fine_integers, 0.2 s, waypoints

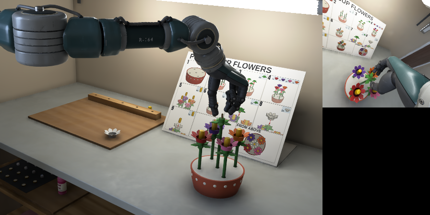R 203 -796 220, 3 3 -100, 71 -70 0, 26, tips 15 26 125, 23 67 125, 6 67 125, -10 40 66, -21 40 59. Base. Camera -699 -898 543, 90 26 -34, 29 -96 3
20272,-79624,21972,-28855,-12041,-599,2565,1475,2635,12472,2336,6693,12536,628,6708,12499,-979,4029,6597,-2147,3953,5932,0,0,0

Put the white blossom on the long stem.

20248,-79643,24061,-28851,-12035,-590,2572,1485,2561,12468,2334,6699,12534,624,6768,12493,-981,4039,6586,-2131,3951,5935,1,5,0
